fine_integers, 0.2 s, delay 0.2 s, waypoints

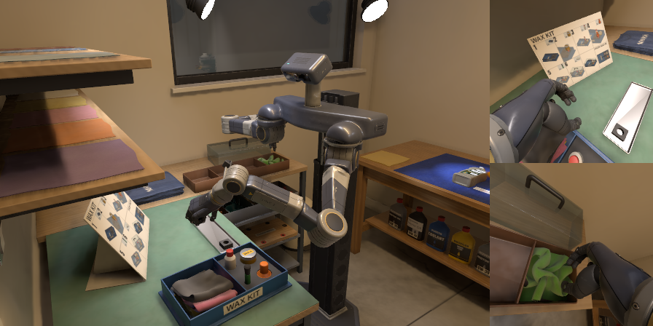R -212 -583 935, -1 0 -100, -37 -93 0, 36, tips 15 21 124, 24 72 125, 6 72 125, -10 40 66, -21 39 59. L 547 55 1002, -22 -36 -91, -85 52 0, 34, tips 15 -22 124, 24 -71 125, 6 -71 125, -9 -40 66, -21 -39 60. Base. Camera 955 988 1576, -49 -80 -35, -85 53 -3
-21169,-58300,93459,-30831,5877,93,3614,1502,2113,12432,2360,7230,12514,635,7224,12520,-989,3999,6609,-2126,3937,5939,54687,5481,100178,13415,-23930,2951,3439,1489,-2195,12424,2380,-7131,12526,638,-7136,12529,-947,-4018,6620,-2107,-3920,5992,0,0,0

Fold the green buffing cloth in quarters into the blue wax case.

-21228,-58479,93223,-30960,5135,118,3268,1502,2563,12382,2359,7132,12513,635,7024,12470,-995,3999,6622,-2101,3938,5939,54678,5534,100170,13344,-24014,2895,3424,1504,-2192,12426,2424,-7064,12529,593,-7046,12489,-951,-4019,6546,-2087,-3922,5999,30,-15,7
